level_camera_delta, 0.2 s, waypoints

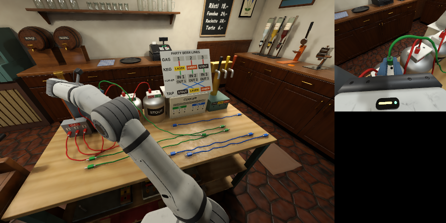R -401 324 635, 21 50 84, 97 0 -24, 15. Base. Camera 1396, 0 60 80, 100 0 0

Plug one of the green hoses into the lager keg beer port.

R500504500500500500485 B500500500
